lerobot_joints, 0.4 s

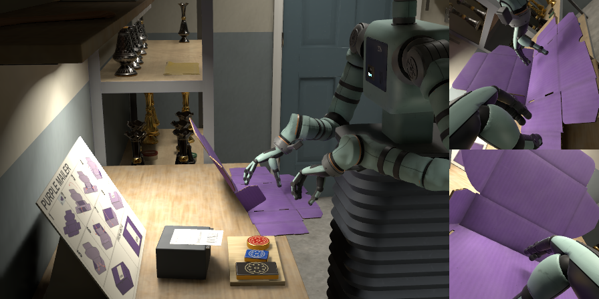R joints 15 13 -45 108 15 -90 95, 397 -18 837, 8 25 -96, 98 -17 4, 81, tips 12 -10 103, 18 89 104, 3 90 105. L joints -9 49 -29 135 33 -57 20, 312 191 871, 27 4 -96, -70 69 -17, 25, tips 13 -21 104, 18 -57 105, 3 -58 106. Torso joints 318. Base. Camera 615 1579 1452, -6 -95 -30, -100 6 0
{"right_j1.pos": 14.6, "right_j2.pos": 12.7, "right_j3.pos": -45.3, "right_j4.pos": 108.3, "right_j5.pos": 15.3, "right_j6.pos": -90.3, "right_j7.pos": 94.6, "right_grip.pos": 100, "right_thumb_x.pos": 12.1, "right_thumb_y.pos": -10.0, "right_thumb_z.pos": 103.3, "right_index_x.pos": 18.1, "right_index_y.pos": 89.0, "right_index_z.pos": 104.3, "right_middle_x.pos": 2.5, "right_middle_y.pos": 89.6, "right_middle_z.pos": 105.4, "left_j1.pos": -8.8, "left_j2.pos": 49.0, "left_j3.pos": -29.0, "left_j4.pos": 135.4, "left_j5.pos": 32.6, "left_j6.pos": -56.8, "left_j7.pos": 19.9, "left_grip.pos": 30, "left_thumb_x.pos": 13.1, "left_thumb_y.pos": -20.6, "left_thumb_z.pos": 104.3, "left_index_x.pos": 17.6, "left_index_y.pos": -57.3, "left_index_z.pos": 105.3, "left_middle_x.pos": 3.1, "left_middle_y.pos": -58.1, "left_middle_z.pos": 105.6, "t1.pos": 318.0, "forward.pos": 0.0, "left.pos": 0.0, "turn_left.pos": 0.0}

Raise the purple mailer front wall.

{"right_j1.pos": 31.8, "right_j2.pos": 16.1, "right_j3.pos": -50.6, "right_j4.pos": 100.9, "right_j5.pos": 40.4, "right_j6.pos": -103.1, "right_j7.pos": 71.3, "right_grip.pos": 100, "right_thumb_x.pos": 13.1, "right_thumb_y.pos": -10.2, "right_thumb_z.pos": 103.3, "right_index_x.pos": 17.8, "right_index_y.pos": 89.0, "right_index_z.pos": 104.3, "right_middle_x.pos": 3.1, "right_middle_y.pos": 89.8, "right_middle_z.pos": 105.6, "left_j1.pos": -23.7, "left_j2.pos": 57.3, "left_j3.pos": -34.0, "left_j4.pos": 128.3, "left_j5.pos": 11.0, "left_j6.pos": -20.8, "left_j7.pos": -5.7, "left_grip.pos": 31, "left_thumb_x.pos": 13.0, "left_thumb_y.pos": -20.2, "left_thumb_z.pos": 104.4, "left_index_x.pos": 17.5, "left_index_y.pos": -56.7, "left_index_z.pos": 105.4, "left_middle_x.pos": 2.7, "left_middle_y.pos": -59.0, "left_middle_z.pos": 105.0, "t1.pos": 317.6, "forward.pos": 0.0, "left.pos": 0.0, "turn_left.pos": 0.0}
